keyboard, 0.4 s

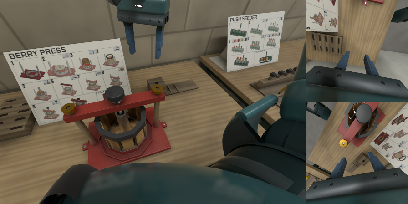R -22 166 346, 0 100 0, -94 0 34, 66. L -476 195 153, 0 100 1, 24 1 -97, 44. Base. Head -28 47. Camera 484, 0 74 68, 100 0 0

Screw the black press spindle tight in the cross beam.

R> d67 r1 w72
